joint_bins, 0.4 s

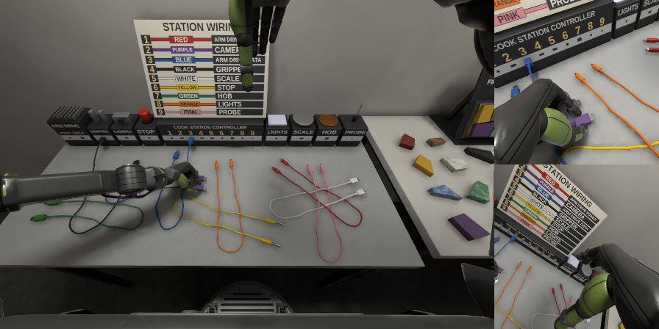R joints 117 16 -72 99 -97 106 -100, 427 1 1265, 0 0 -100, 100 0 0, 96, tips 15 -12 123, 21 106 124, 4 106 125, -13 107 122, -28 104 102. L joints 79 60 -114 111 -146 22 -93, 455 171 849, -6 -43 -90, -99 14 0, 6, tips 15 -31 124, 15 -61 125, 7 -43 74, -10 -40 66, -21 -39 59. Torso joints 450. Base. Head 0 51. Camera 99 2 1413, 62 0 -78, 0 -100 0

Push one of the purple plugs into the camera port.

128 128 128 128 128 128 128 255 128 128 128 128 128 128 128 128 128 128 128 128 128 128 128 163 150 127 150 162 153 120 0 129 116 124 130 139 124 128 128 124 128 128 125 129 128 126 128 128 128 128 128 128
